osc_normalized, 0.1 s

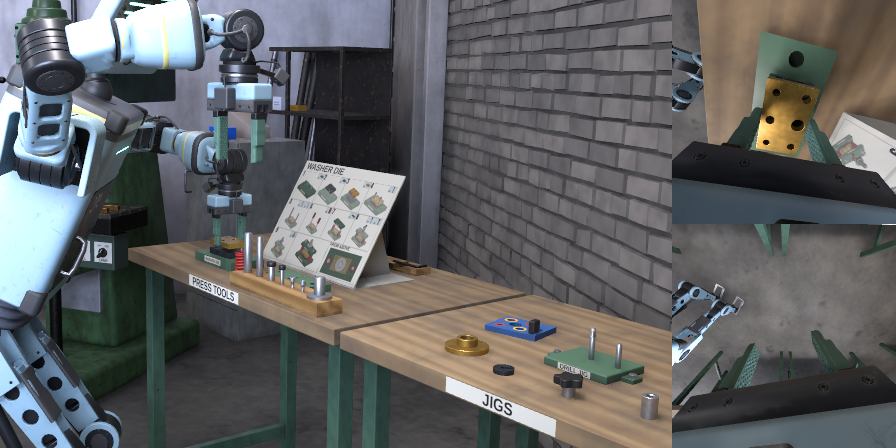R 429 -454 369, 0 -1 -100, 73 -68 1, 74. L 381 361 65, 0 0 -100, 84 54 0, 60. Base. Camera 477 -2015 514, 8 98 -17, 100 -7 2

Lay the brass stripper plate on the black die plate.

[0.000, 0.000, 0.000, 0.000, 0.000, 0.000, -0.34, 0.001, -0.002, -0.013, 0.000, 0.000, 0.000, 0.09, 0.000, 0.000, 0.000]
